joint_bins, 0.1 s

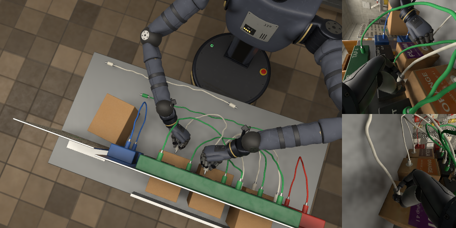R joints 54 31 -66 80 79 -35 -83, 655 -55 52, 69 12 -71, -17 99 0, 4, tips 17 34 124, 16 60 125, 7 45 63, -10 43 55, -22 42 51. L joints 111 33 -120 94 70 -22 -14, 675 85 237, 69 12 -71, -17 99 0, 5, tips 15 -33 124, 16 -60 125, 7 -45 62, -10 -43 55, -22 -42 51. Torso joints 606. Base. Camera 714 -31 1345, -13 -10 -99, -49 87 -2

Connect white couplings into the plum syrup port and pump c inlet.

127 128 129 127 132 128 120 0 128 128 128 128 128 128 128 128 128 128 128 128 128 128 128 130 126 126 126 137 129 122 0 128 128 128 128 128 128 128 128 128 128 128 128 128 128 128 128 128 128 128
